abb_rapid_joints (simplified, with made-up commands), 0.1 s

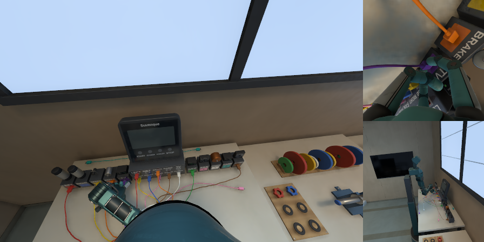R joints -54 11 96 -1 -107 54, 388 288 33, 65 -1 -76, 76 0 65, 25, tips 0 30 107, 14 8 149, -14 8 149. Torso joints 787. Base. Head -8 45. Camera 110 -12 805, 70 -10 -71, -14 -99 0
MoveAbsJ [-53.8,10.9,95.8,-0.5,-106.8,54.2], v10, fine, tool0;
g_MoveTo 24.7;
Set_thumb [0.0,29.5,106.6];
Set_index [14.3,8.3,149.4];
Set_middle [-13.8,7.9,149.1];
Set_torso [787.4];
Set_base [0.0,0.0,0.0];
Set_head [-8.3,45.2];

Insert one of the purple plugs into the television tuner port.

MoveAbsJ [-51.2,11.4,94.9,0.9,-104.8,51.9], v150, fine, tool0;
g_MoveTo 10.0;
Set_thumb [0.0,29.4,106.0];
Set_index [-5.4,-3.6,136.0];
Set_middle [5.7,-3.7,135.7];
Set_base [-0.2,0.0,0.0];
